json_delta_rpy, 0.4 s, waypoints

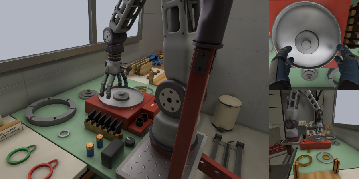R 636 -94 117, -1 -1 -100, -1 100 -1, 124, tips 18 -70 147, 18 71 147, -18 69 147, -18 -69 147. Base. Camera 182 518 486, 44 -79 -43, -85 -52 6

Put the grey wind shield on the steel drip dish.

{"arm": {"position": {"x": 64.8, "y": 60.7, "z": 3.2}, "rotation": {"roll": 0.6, "pitch": -0.3, "yaw": -0.5}, "grip": 0.79, "thumb": {"thumb_x": 0.0, "thumb_y": 0.6, "thumb_z": -0.1}, "index": {"index_x": 0.0, "index_y": -2.1, "index_z": -0.2}, "middle": {"middle_x": 0.0, "middle_y": -1.3, "middle_z": -0.1}, "ring": {"ring_x": 0.0, "ring_y": 2.7, "ring_z": 0.6}}}
